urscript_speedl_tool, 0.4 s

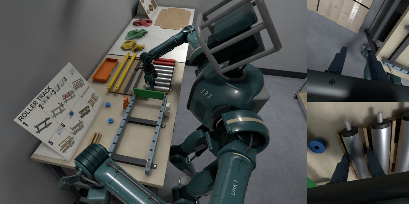R -2 810 967, 20 98 -4, 19 0 98, 36. L -138 611 220, 0 100 0, -1 0 100, 45. Base. Camera 843, 0 70 71, 100 0 0

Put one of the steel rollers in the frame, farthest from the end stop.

speedl(in_tool([-0.003, 0.000, -0.015, 0.00, 0.00, 0.01]), a=5) # right
rq_move(212) # right
speedl(in_tool([0.000, 0.000, 0.000, 0.00, 0.00, 0.00]), a=5) # left
rq_move(151) # left
set_base([0.000, 0.000, 0.000])
